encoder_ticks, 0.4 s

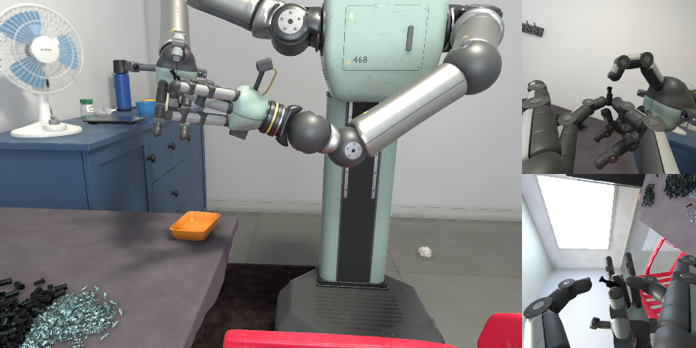R joints 17 116 -61 131 41 -5 -102, 524 -416 328, 95 27 -13, -8 -17 -98, 45, tips 0 -33 129, 23 98 133, 0 30 131, -23 100 131. L joints 75 -16 -121 58 51 0 -166, 513 -405 316, 17 -92 36, -97 -10 21, 6, tips 0 13 145, 23 -93 137, 0 -11 146, -23 -94 136. Torso joints 588. Camera 1146 -211 334, -96 -9 -26, -10 100 0
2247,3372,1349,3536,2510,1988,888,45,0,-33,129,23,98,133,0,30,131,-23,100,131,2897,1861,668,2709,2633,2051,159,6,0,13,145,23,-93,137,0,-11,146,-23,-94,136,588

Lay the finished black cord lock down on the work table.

2268,3348,1335,3477,2503,2108,1202,45,0,-32,130,23,102,130,0,30,131,-23,104,128,2897,1861,668,2709,2633,2051,159,0,0,10,144,23,-95,135,0,-7,145,-23,-95,136,588
